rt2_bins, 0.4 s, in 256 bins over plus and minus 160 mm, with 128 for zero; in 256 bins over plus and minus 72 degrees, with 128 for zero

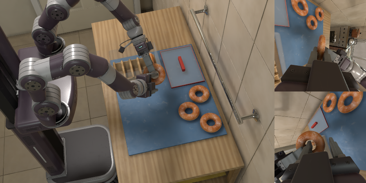R 499 -79 183, 55 53 -64, -17 -68 -71, 60. L 498 -30 223, 25 -73 -64, -16 -68 72, 22. Base. Camera 365 -935 1392, 3 56 -83, 98 -17 -8

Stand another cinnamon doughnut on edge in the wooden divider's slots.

0 117 110 143 124 128 129 92 128 128 128 128 127 128 199 128 128 128
